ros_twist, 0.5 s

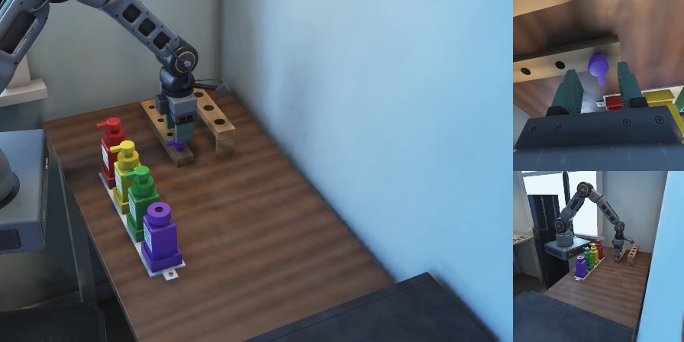R 472 179 843, 1 0 -100, 24 -97 0, 48. Base. Camera 345 -1092 1728, 19 76 -62, 98 -20 5

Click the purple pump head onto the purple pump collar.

twist: {linear: {x: -0.001, y: -0.001, z: -0.020}, angular: {x: 0.00, y: 0.00, z: 0.02}}
gripper: {position: 0.048}
cmd_vel: {linear: {x: 0.000, y: 0.000}, angular: {z: 0.000}}
